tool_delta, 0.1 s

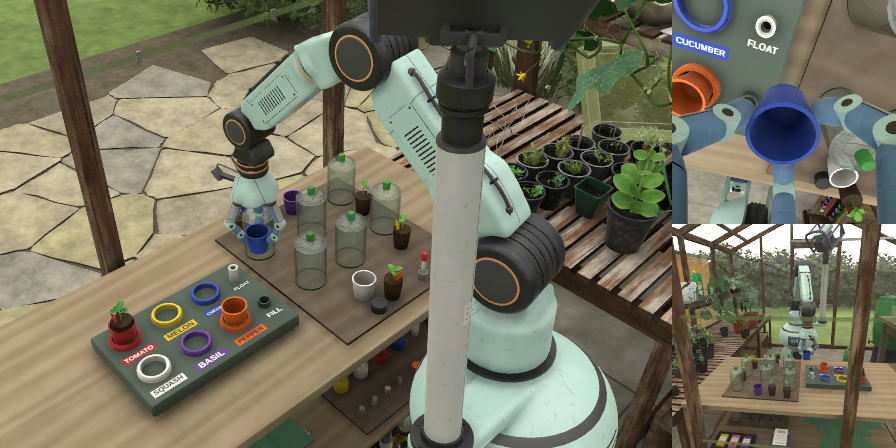R -151 901 1156, 1 100 0, 86 -1 51, 45, tips 0 -32 146, 27 14 146, -25 14 146. Base. Camera 1076, 1 60 80, 100 -1 0

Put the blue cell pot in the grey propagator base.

R509455526500500496485t500508498i491494496m511494496
